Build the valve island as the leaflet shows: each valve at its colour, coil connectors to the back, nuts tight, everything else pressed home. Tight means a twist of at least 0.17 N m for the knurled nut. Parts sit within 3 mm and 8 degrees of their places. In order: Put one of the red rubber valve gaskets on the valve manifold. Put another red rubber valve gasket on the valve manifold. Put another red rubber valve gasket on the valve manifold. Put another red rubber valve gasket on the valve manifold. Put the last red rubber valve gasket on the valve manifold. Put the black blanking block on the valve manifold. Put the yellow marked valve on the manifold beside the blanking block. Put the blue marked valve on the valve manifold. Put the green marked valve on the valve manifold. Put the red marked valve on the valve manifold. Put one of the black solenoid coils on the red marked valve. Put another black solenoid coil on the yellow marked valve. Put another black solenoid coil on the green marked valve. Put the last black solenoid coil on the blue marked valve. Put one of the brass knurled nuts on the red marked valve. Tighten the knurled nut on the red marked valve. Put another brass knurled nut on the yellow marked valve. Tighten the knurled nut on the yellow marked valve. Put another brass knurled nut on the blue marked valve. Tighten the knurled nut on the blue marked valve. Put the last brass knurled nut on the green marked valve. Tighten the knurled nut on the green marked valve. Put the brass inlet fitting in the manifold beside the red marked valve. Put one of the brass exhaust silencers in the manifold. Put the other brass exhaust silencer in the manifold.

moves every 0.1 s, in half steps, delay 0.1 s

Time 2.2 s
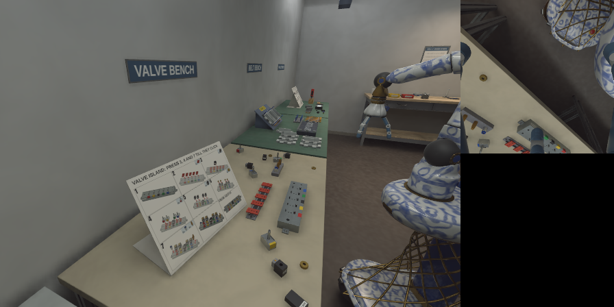C522 R677581509500600499495499400142t500418647i571541647m429541647e730498450

hold
R500494500
R500482500e500482500
R500466500e500464500
R500452500e500456500
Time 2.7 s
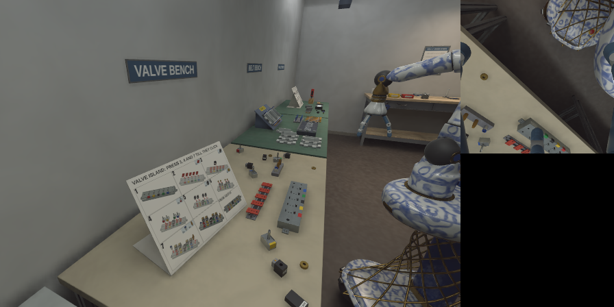C522 R677578509500600499495499400142t500418647i571541647m429541647e730497450

R500448500e502458500
R500452500e502458500
R500458500e500458500
R500460500e500458500
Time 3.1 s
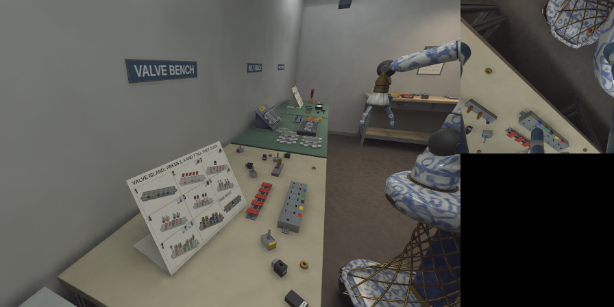C522 R677567509500600499495499400142t500418647i571541647m429541647e730487450

R500464500e498458500
R500478500e496464501
hold
hold
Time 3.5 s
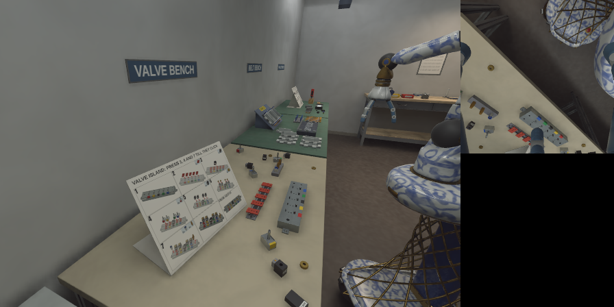C522 R677561509500600499495499400142t500418647i571541647m429541647e730479450

R500498500
hold
hold
B502500500
B508501500
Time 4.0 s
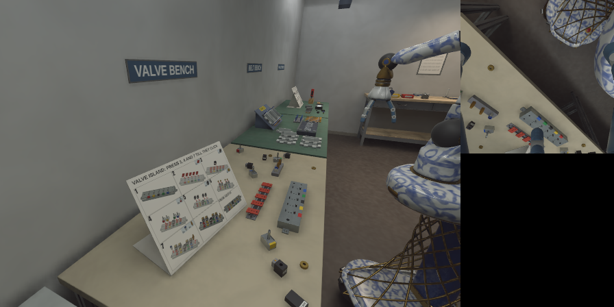C522 R677561509500600499495499400142t500418647i571541647m429541647e730478450

B517501500
B525502500
B532503500
B539503500
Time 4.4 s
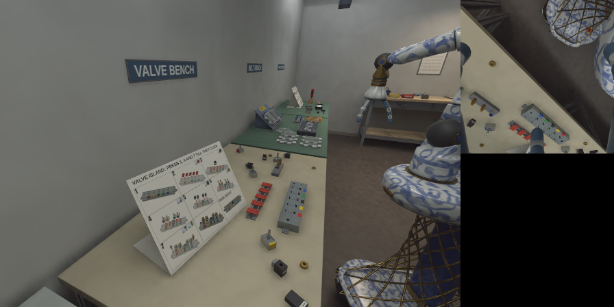C522 R671561509500600499495499400142t500418647i571541647m429541647e723478450

B543503500
B547504500
B547504500
B547504499
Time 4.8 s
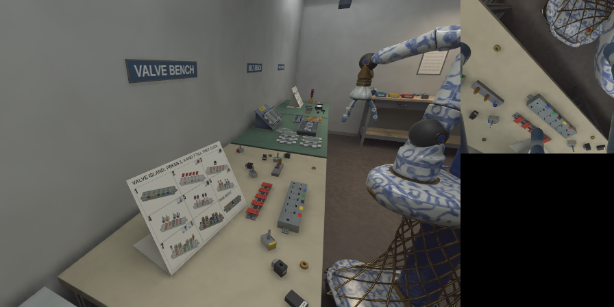C522 R653561508500600499495499400142t500418647i571541647m429541647e705478450

B544504499
B540503500
B534503500
B528502500
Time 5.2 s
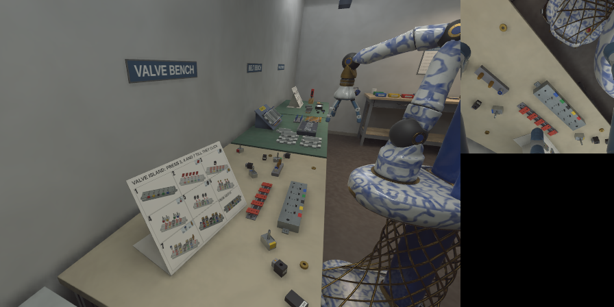C522 R634561508500600499495499400142t500418647i571541647m429541647e686478449

B519501500
B510501500
hold
hold
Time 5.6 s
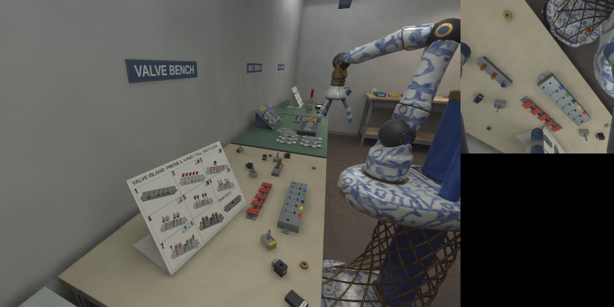C522 R625561508501600499495499400142t500418647i571541647m429541647e678478449

hold
R498500500
R491500496t500506500i495497500m505497500
R482500494500502500500t500512500i490494500m510494500
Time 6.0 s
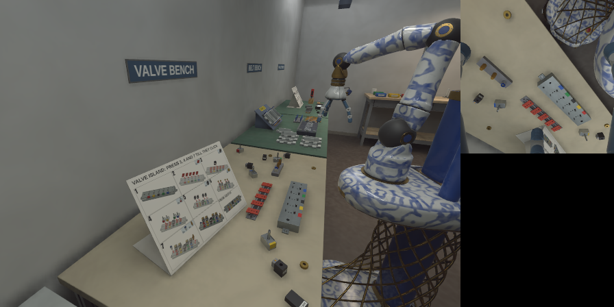C522 R625561508500600499495499400142t500418647i571541647m429541647e678478449

R471502491500504500500i490494500m510494500
R464502488500504500500t500509499i491495499m509495499
R459504485500506500500t500506500i491495500m509495500
R453508485500508500500t500505500i490495500m510495500
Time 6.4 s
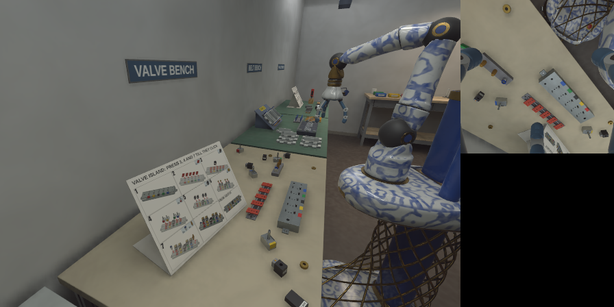C522 R620562506501600499493499400122t500431647i560534647m440534647e674477449

R446512483500510502500t500506500i490494500m510494500
R444514481500512502500t500507500i490494500m510494500
R444518481500514500500t500508500i490494500m510494500
R444520483498516500500t500508500i490494500m510494500
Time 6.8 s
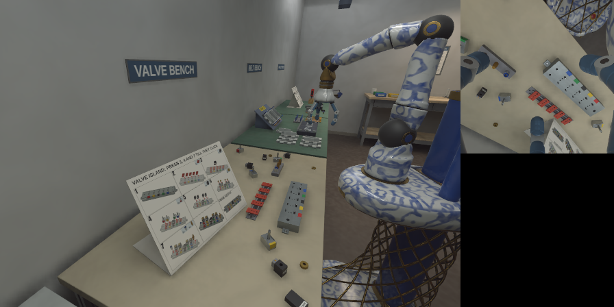C522 R609564502501600500485500401099t500438647i548528647m452528647e665476449

R444524483499516502500t500508500i490494500m510494500
R446526483500516502500t500508500i490494500m510494500
R448528482500518502500t500509500i489494500m511494500
R448530482500518502500t500510500i490494500m510494500
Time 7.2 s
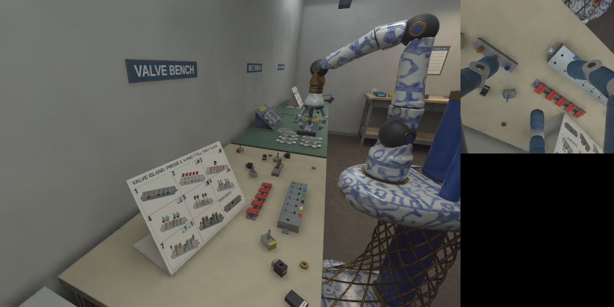C522 R597569498501600499473500404075t500448647i537521647m463521647e652476447

R451532483500518502500t500512500i495497500m505497500
R451534483500518502500t500512500i496498500m504498500
R451536483500520500500t500512500
R452538483500520500500t500509497i486492495m514492495
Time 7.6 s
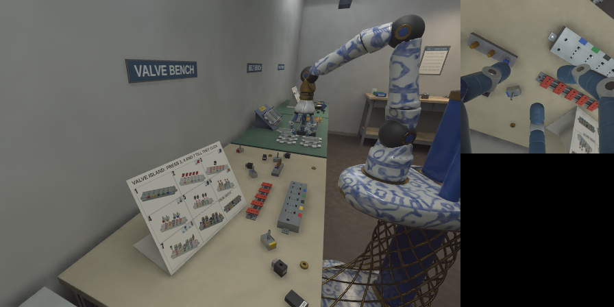C522 R586576495501600500460500408053t500461647i528516647m472516647e640477445

R455540484500520502500t500502500i499500500m501500500
R455540486500518502500t500501500
R457540486499518502500
R457542486499518502500
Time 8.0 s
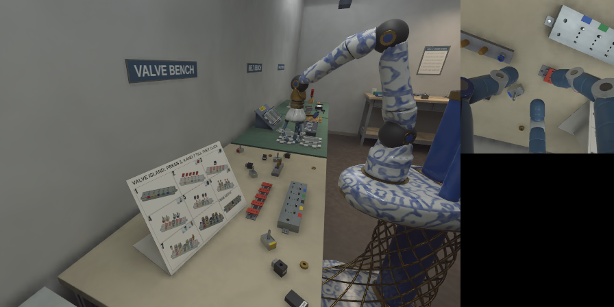C522 R576585491501600500447500415042t500468646i523514646m477514646e627481443

R459544485500518502500
R457544486500518502500i501500500m499500500
R459546485500518502500e448530488
R462546487500516500500
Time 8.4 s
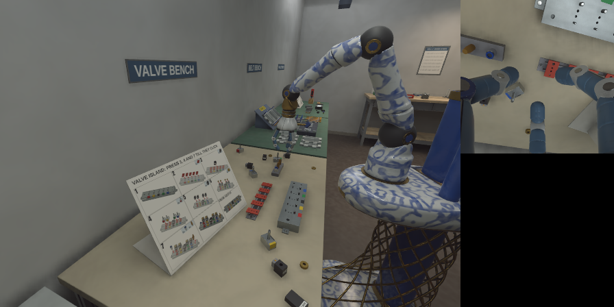C522 R567594488500600500436500423045t500469646i526516647m474516647e616486442

R462546487500516500500
R462546487500516502500
R464546486500514502500
R466546486499512502500
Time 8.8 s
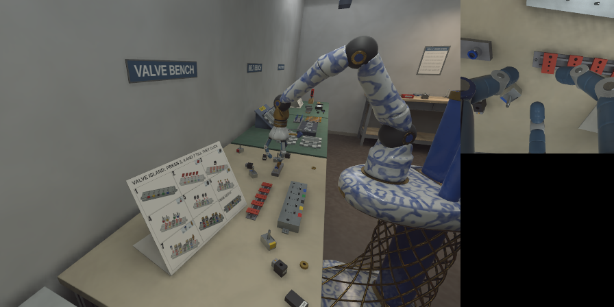C522 R559604485501600500427501432046t500469646i527515647m473515647e605493440

R467544490499510502500
R471540491500508502500
R478532493500506502500
R482526492500504502500
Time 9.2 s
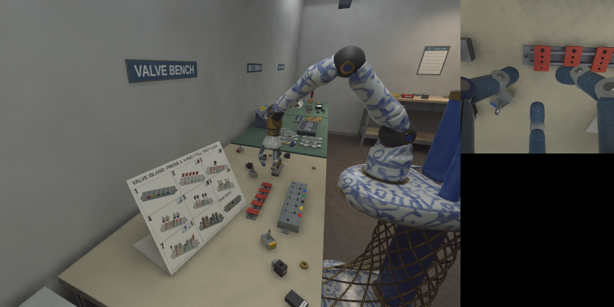C522 R552614483500600500422500438046t500469646i527515647m473515647e597500440

R484522496500502500500
R489516497500502500500
hold
R500502498
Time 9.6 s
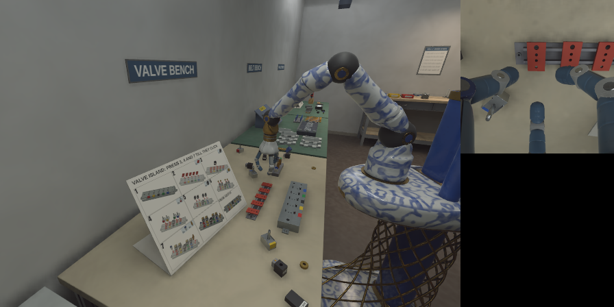C522 R548619482501600500420500440046t500469646i527515647m473515647e594504440

hold
R500500500
hold
R497502503
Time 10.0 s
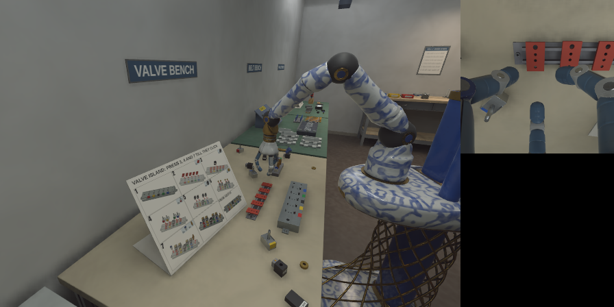C522 R548619482500600500420500440046t500469646i527515647m473515647e594504440

R493508506
R494510508
R494512508
R495524505e486518501
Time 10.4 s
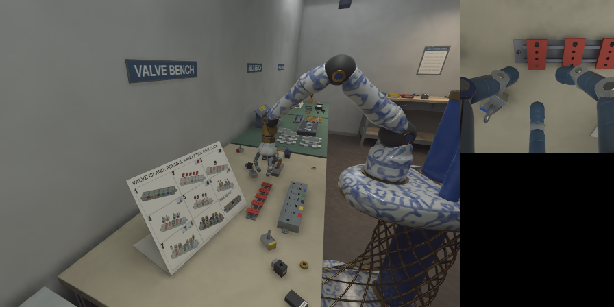C522 R547621483500600500420500440046t500469646i527515647m473515647e592505440

R499540502e482524502
R500548500e479526507
R500550500e480526509
R500546498e482526509
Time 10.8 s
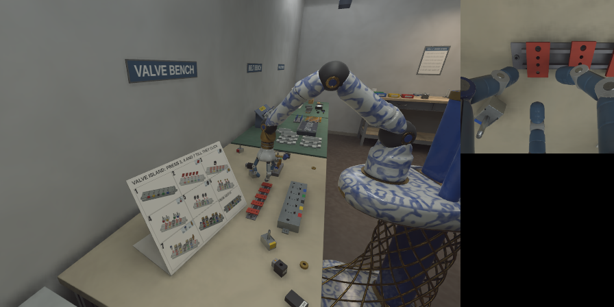C522 R547630483500600500420500440046t500469646i527515647m473515647e589510442

R500540500
R500528500500502502500
R500520500
hold
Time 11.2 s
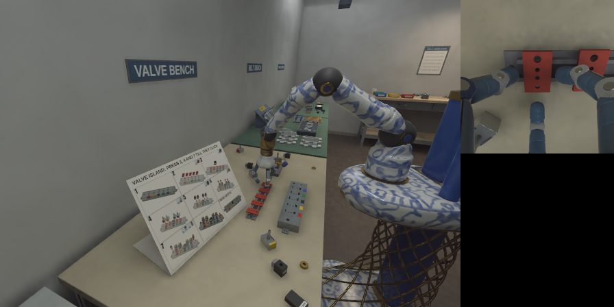C522 R547637483500600500420500440046t500469646i527515647m473515647e585515443

R500502500
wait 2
Rt500504501i495497500m505497500
hold
Rt500505500
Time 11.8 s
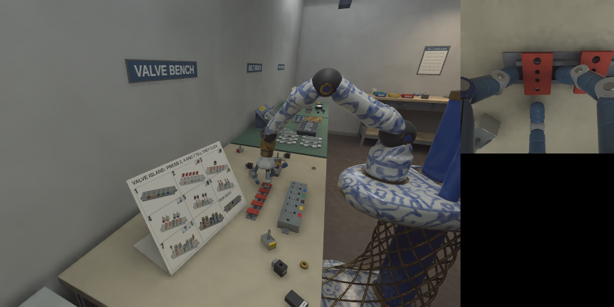C522 R547638483500600500420500440044t500470646i526515647m474515647e585515444

Rt500502499i497499499m502499499
R500500500t500505498i495497498m505497498
hold
R500490500
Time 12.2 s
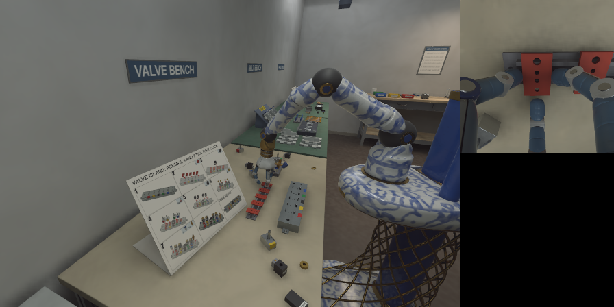C522 R547638483500600500420500440035t500474646i522513646m479512646e585515444

R502474500i496498499
R516456492
R541440482i497497499
R566444467
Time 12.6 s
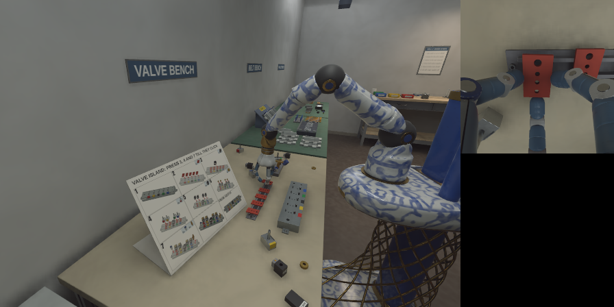C522 R548633483500600500420500440030t500475646i520513646m482510645e588511442

R588464455e557438471
R598484453e552448477
R596502454500498498500e545458489
R581514461e531474499
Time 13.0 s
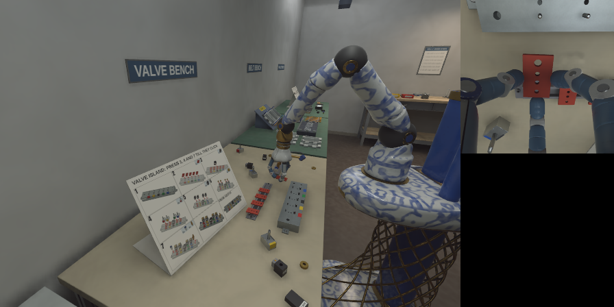C522 R565625474499600500420499440030t500475646i520513646m482510645e600498438

R557520471
R531518484i498496499
R513510495
R504502499
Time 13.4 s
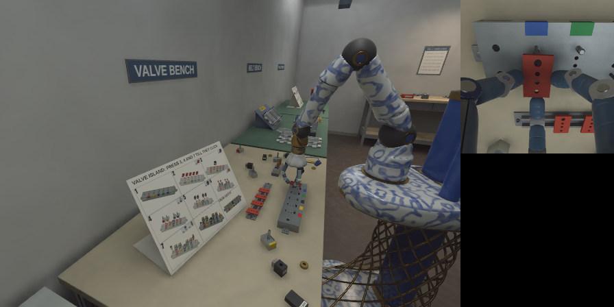C522 R578628468499600500420500440030t500475646i520513646m482510645e604494438

hold
hold
R502504500500498498500
R503508497500496500500
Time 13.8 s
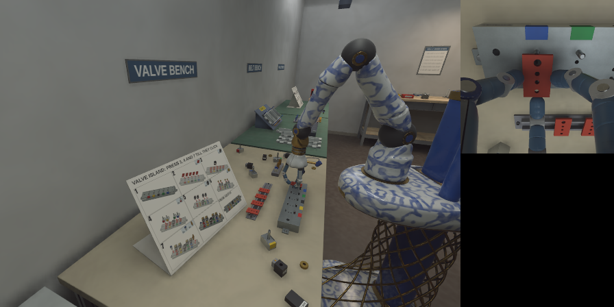C522 R578628468500600500420500440030t500475646i521513646m482510645e604494438

R503506497500496500500
R502504500
hold
R500504500
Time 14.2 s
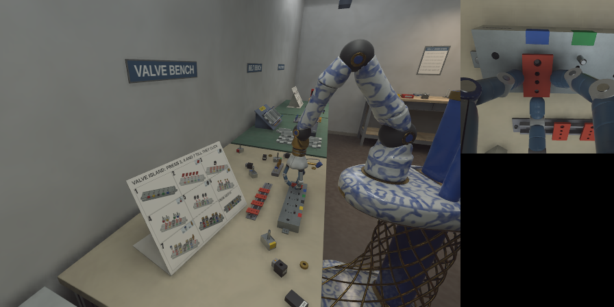C522 R579630467500600500422500438030t500475646i521513646m482510645e603495439

R500506500
R500508500
R500508500
R500508500
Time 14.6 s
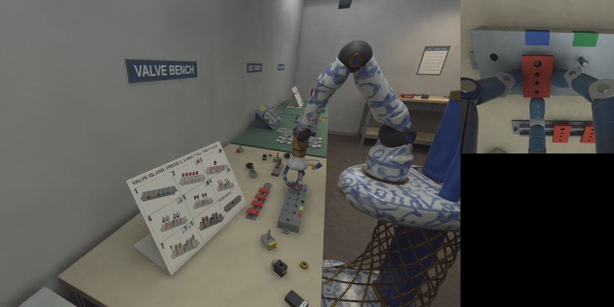C522 R579631467500600500422500438030t500475646i520512646m482510645e602495440

hold
hold
hold
hold
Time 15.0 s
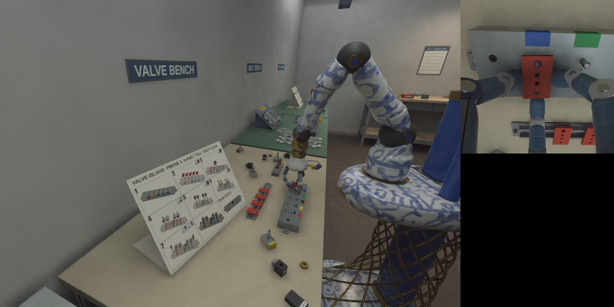C522 R579632467500600500422500438030t500475646i521512646m482510645e601496440

Rt500501500i499498500
Rt500501500i500500501
Rt500499500i501500500m499501500
Rt500498500i502501500m498501500
Rm497502500
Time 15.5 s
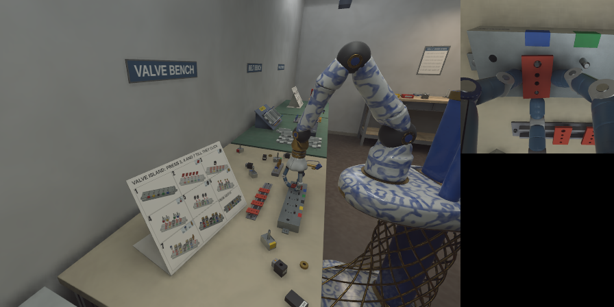C522 R579632467500600500422500438031t500474646i521513647m482510645e602496440

Rt500498500m498501500
hold
hold
Rt500501500
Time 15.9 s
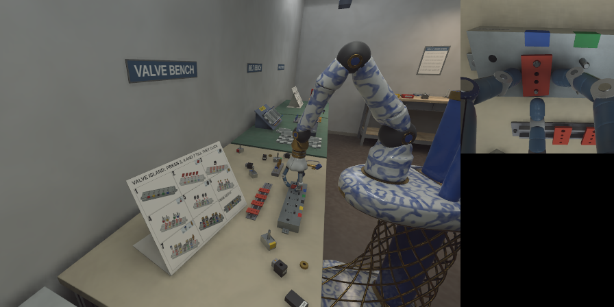C522 R579632467500600500422500438036t500472646i522514647m480512645e602496440

hold
R500492500
R500482500
R500480500t500499500i502501500m497502501
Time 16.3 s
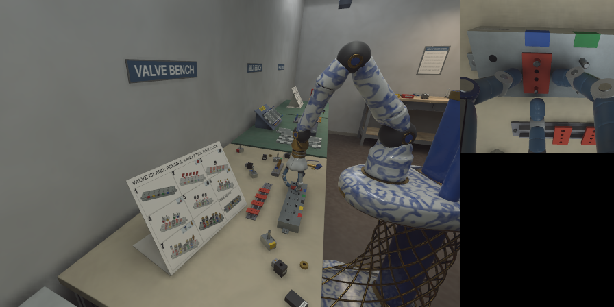C522 R579631467500600500422500438035t500473646i523514647m480512645e602495440

Rm496502501
hold
hold
Rm498501501
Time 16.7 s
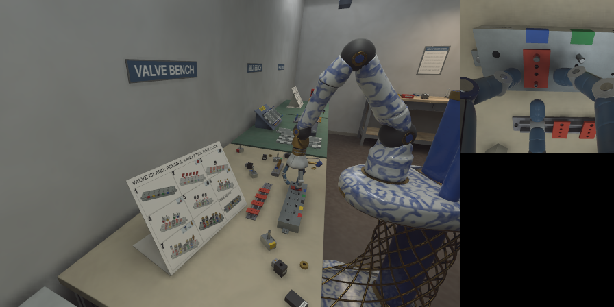C522 R579629467500600500422500438039t500472646i524514647m477513646e604494439

R492494502t500497500i502501500m497502501
R476484502
R451480504i502501500
R427484506500502500500
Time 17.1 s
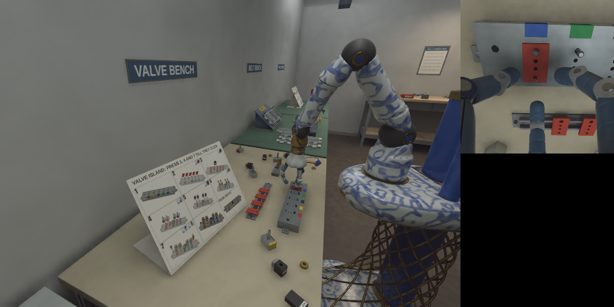C522 R576627468500600500421500438044t500470646i525515647m474515647e604494438

R407492509e464534478
R397498509500502500500
R399508507500502500500
R409518508
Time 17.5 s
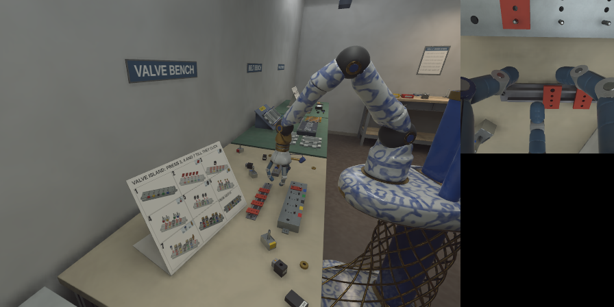C522 R558625469501600500421501439046t500469646i526516647m474515647e597501433

R430528507500502502500
R455532503
R478526501
R492512502
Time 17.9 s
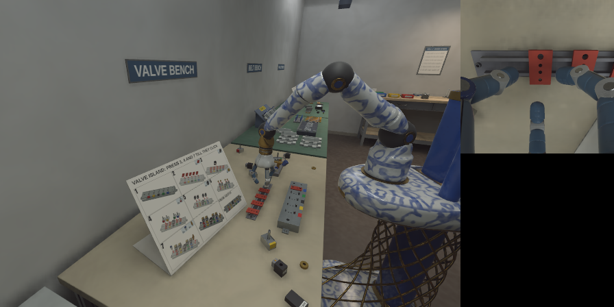C522 R543631470502600500420501440046t500469646i527516647m474515647e588511434

hold
hold
R500506498
R498514499
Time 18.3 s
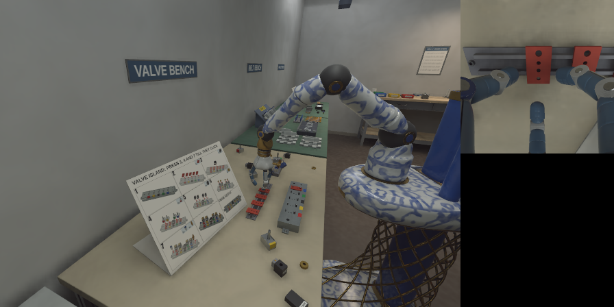C522 R541632470501600500420501440046t500469646i527516647m474515647e587513434

R498520499
R500522500
R500520500e492514500
R500516500e494510500
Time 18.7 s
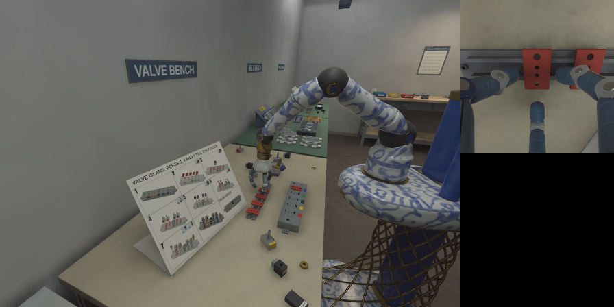C522 R541636470501600500420501440046t500469646i527516647m474515647e585515435

Re496506499
hold
hold
Rt500502500i498498500m503498500
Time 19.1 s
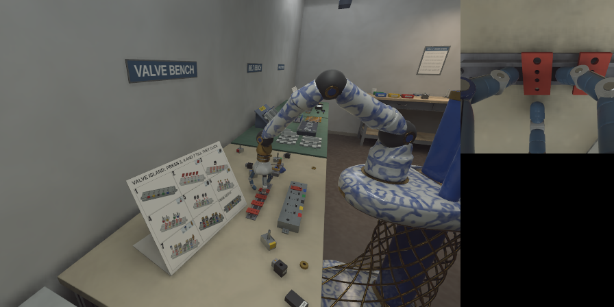C522 R541638470501600500420501440046t500469646i527516647m474515647e584517435

Rt500504500i496497500m505497500
Rt500504500i496497500
Rt500504500i496497500m504498500
Rt500501500i498499499m502499499
Rt500503499i495497498m505497498
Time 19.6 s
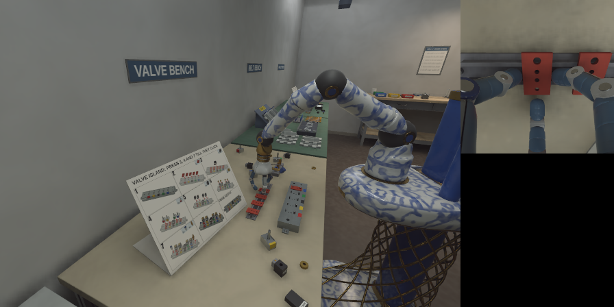C522 R541638470501600500420501440036t500473646i523513647m478513647e584516435

R500498500
R502482500t500503499
R508464498
R530448488
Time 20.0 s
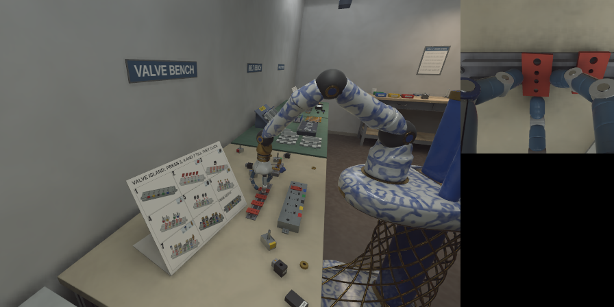C522 R541637470500600500420501440031t500474646i520512646m483510645e585515435

R554442478
R582454467e558434477
R599474459e561440479
R600496456e552452487
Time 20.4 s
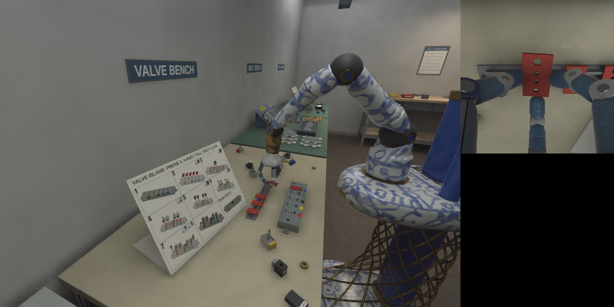C522 R552626466500600500420500440030t500474646i520512646m483510645e595503431

R592508463500500498500e540466494
R569518472e520482499
R545520483i499496499e505494503
R522514490e499500502
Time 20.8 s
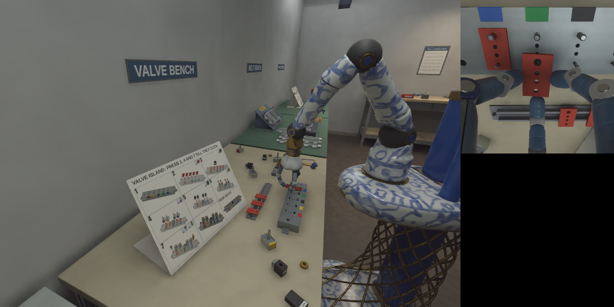C522 R571627458500600500420500440030t500474646i520512646m483510645e604495430

Re498500500
hold
R500500500
hold
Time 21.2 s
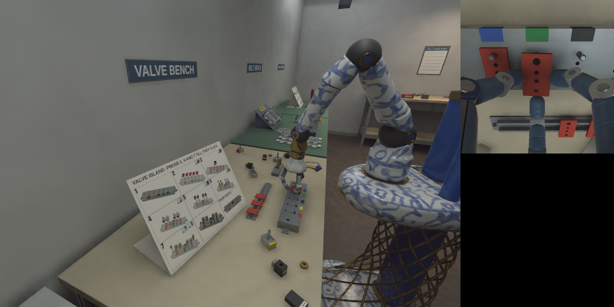C522 R574629457500600500420500440030t500474646i521512646m483510645e604495430

R500502500500498500500
R500504498500496500500
R500506498
hold
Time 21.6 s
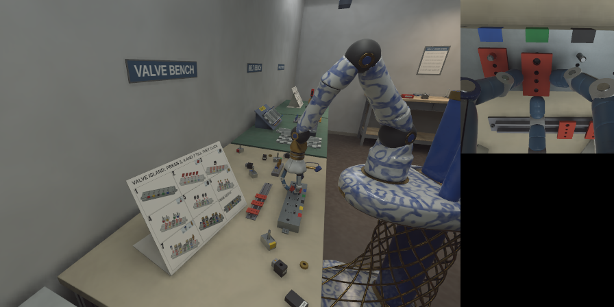C522 R574629457500600500421501439030t500474646i521512646m483510645e603495431

R500504502
R500504502
R500506500
R500506498
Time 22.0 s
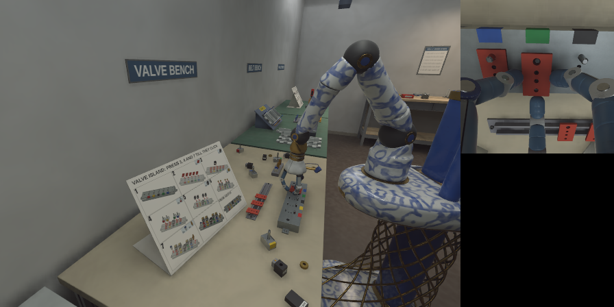C522 R574630457500600500421501439030t500474646i521512646m483510645e602496431

R500506500
R500506500
R500504500
hold
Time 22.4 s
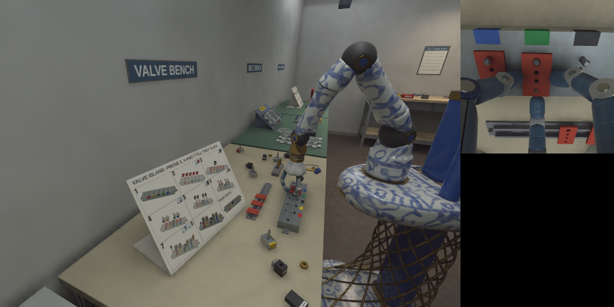C522 R574632457501600500421501439030t500474646i521512646m483510645e601497432

hold
Ri498498499
Rt500501500i499499500
Rt500499500i501500500
Rt500498500i501500500m499501500
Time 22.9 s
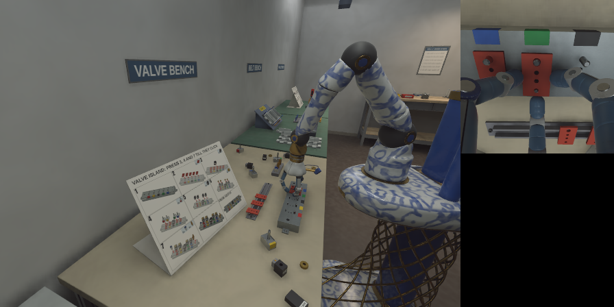C522 R574632457500600500421501439030t500474646i521512646m483510645e601497432

Rt500498500i502501500m498501500
hold
Rm498501500
Ri502501500m495503501
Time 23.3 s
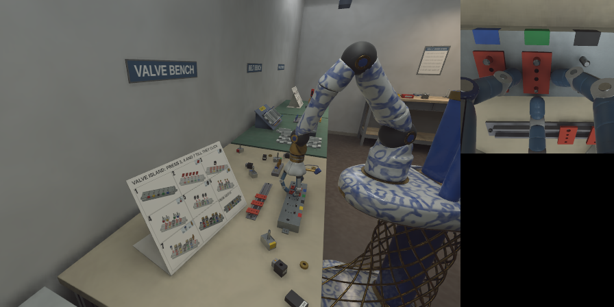C522 R574632457500600500421501439034t500472646i522513646m482511645e601497432

Rm495503501
Rm495503501
R498496500
R496482501m498501501
